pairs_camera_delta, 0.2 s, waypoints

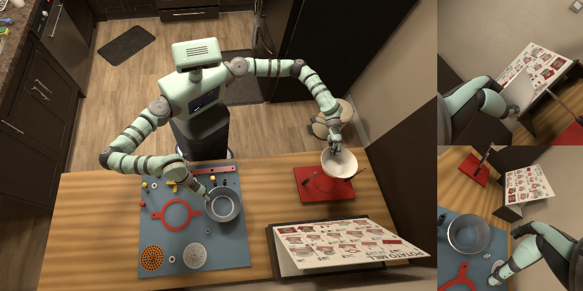R -81 198 927, -9 52 85, 86 46 -19, 81, tips 13 -10 103, 18 89 104, 3 90 105. L 503 33 1030, 2 91 40, -2 -40 91, 0, tips 12 -32 104, 16 -43 106, 3 -44 106. Base. Camera 1207, -1 -43 -90

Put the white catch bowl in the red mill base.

R: position x=+0 y=+0 z=+0 rotation rx=+0.0 ry=-0.1 rz=+0.0 | L: position x=+28 y=+21 z=+35 rotation rx=+0.0 ry=-0.4 rz=-2.0 thumb thumb_x=+2 thumb_y=-15 thumb_z=-5 index index_x=+0 index_y=+10 index_z=-4 middle middle_x=+1 middle_y=+4 middle_z=-2 | base forward=+0 left=+0 turn_left=+0.0
